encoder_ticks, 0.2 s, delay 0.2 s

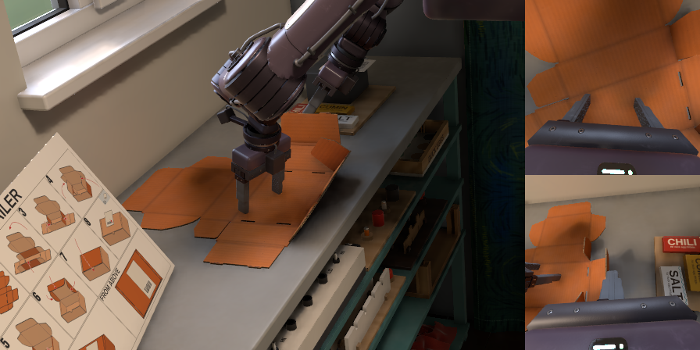R joints 58 58 -104 109 -11 -38 100, 484 -171 99, 58 19 -79, 20 -98 -9, 0. L joints 45 21 -76 73 -55 -41 104, 489 52 16, 21 -6 -98, -28 -96 0, 80. Torso joints 945. Base. Camera -319 1284 774, 49 -76 -44, -87 -48 -14
2713,2705,864,3287,1923,1619,3185,0,2563,2291,1178,2878,1426,1579,3230,80,945,0,0,2048

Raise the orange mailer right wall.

2703,2599,918,3316,1799,1446,3293,0,2557,2282,1167,2856,1442,1586,3216,79,945,0,0,2048
